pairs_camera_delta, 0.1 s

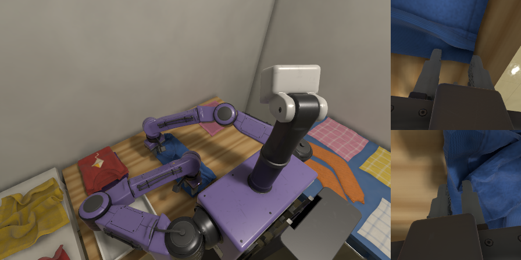R -209 119 1012, -5 65 76, 68 -54 50, 18. L -21 268 866, -1 69 73, 66 55 -51, 38. Base. Camera 865, 1 -68 -73

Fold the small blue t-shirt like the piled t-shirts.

R: position x=+2 y=-15 z=-17 rotation rx=-0.1 ry=-1.0 rz=-0.4 grip=+3 | L: position x=+0 y=+0 z=+0
